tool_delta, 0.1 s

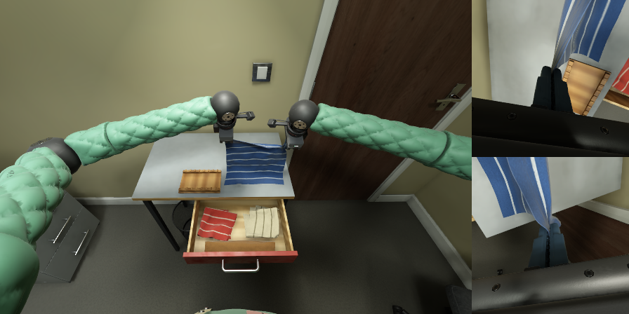R 205 535 574, -1 94 34, 0 -34 94, 2. L -34 510 581, 0 94 34, 0 34 -94, 2. Base. Head 0 46. Camera 1516, 0 72 69, 100 0 0

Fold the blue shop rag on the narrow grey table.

R500518528500500500498 L500482527500500500498 B500500500
